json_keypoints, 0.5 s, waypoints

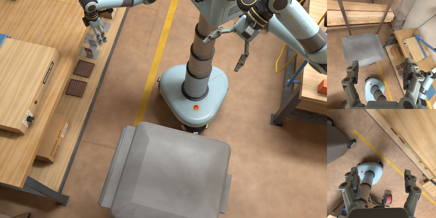R 515 -241 982, 0 0 -100, 0 -100 0, 104. L 319 423 1500, 68 1 -73, 34 -89 31, 104. Camera 759 811 2370, -21 -34 -92, -86 51 0
{"right": {"points": [515.2, -241.2, 1101.9, 515.2, -179.3, 981.8, 515.2, -303.3, 981.9]}, "left": {"points": [237.0, 422.1, 1587.9, 339.7, 367.8, 1519.0, 297.8, 478.2, 1481.1]}}

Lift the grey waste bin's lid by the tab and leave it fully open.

{"right": {"points": [515.2, -241.2, 1059.9, 515.2, -179.3, 939.8, 515.1, -303.3, 939.9]}, "left": {"points": [236.9, 422.1, 1547.8, 339.7, 367.8, 1479.0, 297.8, 478.2, 1441.1]}}
